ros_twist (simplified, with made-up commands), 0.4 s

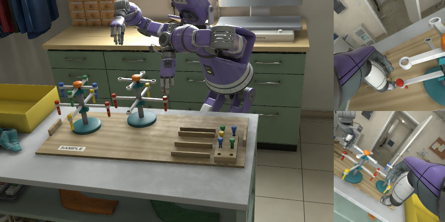R 354 -323 305, 31 22 -93, 76 53 38, 46, tips 15 16 124, 24 77 125, 6 77 125, -10 40 66. L 445 86 182, 3 -4 -100, -74 -67 0, 27, tips 15 -26 124, 23 -68 126, 6 -68 126, -10 -40 63. Base. Camera 1511 1238 934, -59 -65 -48, -70 71 -9

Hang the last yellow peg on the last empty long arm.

right_twist: {linear: {x: 0.000, y: 0.000, z: 0.000}, angular: {x: 0.00, y: 0.00, z: 0.00}}
right_gripper: {position: 0.046}
right_thumb: {thumb_x: 0.000, thumb_y: 0.000, thumb_z: 0.000}
right_index: {index_x: 0.000, index_y: 0.000, index_z: 0.000}
right_middle: {middle_x: 0.000, middle_y: 0.000, middle_z: 0.000}
right_ring: {ring_x: 0.000, ring_y: 0.000, ring_z: 0.000}
left_twist: {linear: {x: 0.022, y: 0.123, z: 0.053}, angular: {x: 0.03, y: -0.04, z: -0.71}}
left_gripper: {position: 0.027}
left_thumb: {thumb_x: 0.000, thumb_y: 0.000, thumb_z: 0.000}
left_index: {index_x: 0.000, index_y: 0.000, index_z: 0.000}
left_middle: {middle_x: 0.003, middle_y: 0.000, middle_z: 0.000}
left_ring: {ring_x: 0.000, ring_y: 0.000, ring_z: 0.003}
cmd_vel: {linear: {x: 0.000, y: 0.000}, angular: {z: 0.000}}
